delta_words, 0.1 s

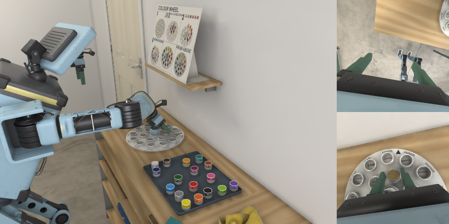R -36 677 1386, 52 81 27, 47 -1 -88, 42. L -494 453 1580, 0 100 0, 44 0 -90, 110. Base. Camera 717, -1 39 92, 100 4 0

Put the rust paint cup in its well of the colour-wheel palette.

R right 5 up 28 near 8 L right 0
